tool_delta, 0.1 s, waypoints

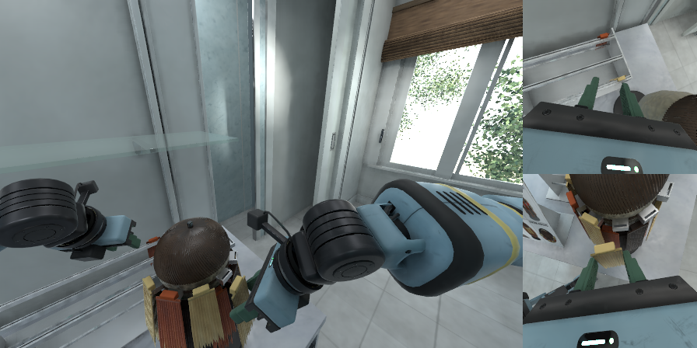R -27 308 211, -56 80 21, 36 0 93, 46. L -325 298 330, -10 80 59, 99 0 16, 39. Base. Camera 593, 0 34 94, 100 0 0

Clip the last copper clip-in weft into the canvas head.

R509520517491500513488 L530494560517504479500 B500500500
